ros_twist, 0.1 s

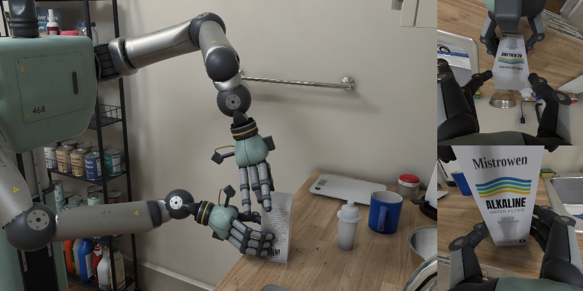R 679 123 52, 95 22 -21, 23 -97 0, 62, tips 0 -41 145, 23 38 147, 0 38 147, -23 38 147. L 672 122 159, 35 7 -94, -22 98 -1, 64, tips 0 42 145, 23 -101 131, 0 -39 147, -23 -101 131. Camera 977 -658 558, -46 83 -32, 87 49 0

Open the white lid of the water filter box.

right_twist: {linear: {x: 0.000, y: 0.000, z: 0.000}, angular: {x: 0.00, y: 0.00, z: 0.00}}
right_gripper: {position: 0.047}
right_thumb: {thumb_x: 0.000, thumb_y: 0.000, thumb_z: 0.000}
right_index: {index_x: 0.000, index_y: 0.000, index_z: 0.000}
right_middle: {middle_x: 0.000, middle_y: 0.000, middle_z: 0.000}
right_ring: {ring_x: 0.000, ring_y: 0.000, ring_z: 0.000}
left_twist: {linear: {x: 0.000, y: 0.000, z: 0.000}, angular: {x: 0.00, y: 0.00, z: 0.00}}
left_gripper: {position: 0.047}
left_thumb: {thumb_x: 0.000, thumb_y: 0.000, thumb_z: 0.000}
left_index: {index_x: 0.000, index_y: 0.025, index_z: 0.016}
left_middle: {middle_x: 0.000, middle_y: 0.026, middle_z: -0.005}
left_ring: {ring_x: 0.000, ring_y: 0.025, ring_z: 0.016}
